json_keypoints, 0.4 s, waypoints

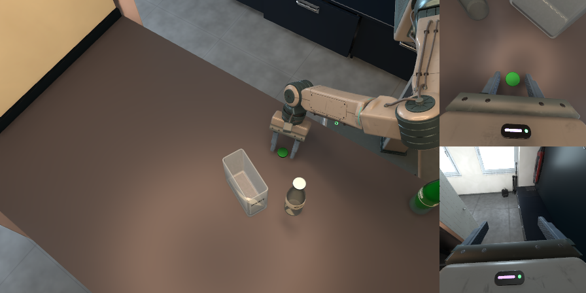R 401 -552 1558, 81 -41 -41, -43 -90 5, 110. L 436 565 1081, 10 46 -88, 97 -22 0, 54. Camera 419 1123 2237, 17 -42 -89, -97 -21 -8
{"right": {"points": [303.8, -503.2, 1608.1, 429.4, -494.0, 1555.4, 373.2, -611.0, 1561.3]}, "left": {"points": [423.9, 509.9, 1186.6, 472.2, 556.4, 1080.4, 400.1, 573.0, 1080.7]}}

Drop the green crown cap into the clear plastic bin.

{"right": {"points": [303.9, -503.8, 1607.7, 429.5, -494.6, 1555.2, 373.3, -611.7, 1561.0]}, "left": {"points": [423.7, 509.2, 1173.7, 471.9, 555.7, 1067.5, 399.8, 572.4, 1067.8]}}
